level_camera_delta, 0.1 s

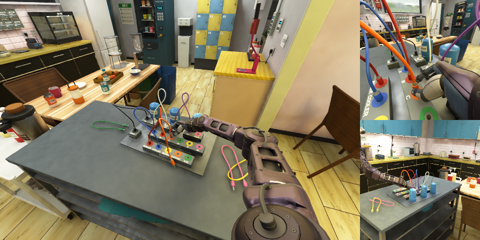R -43 530 556, -66 72 -22, -36 -4 93, 2, tips 15 29 104, 21 49 106, 6 37 52, -8 36 47, -18 35 43. Base. Head -37 38. Camera 595, 0 62 79, 100 0 0

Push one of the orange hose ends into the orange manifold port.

R500500501500500500498t501526488i498475487m500500500r500499500l500500500 B500500500 E499500
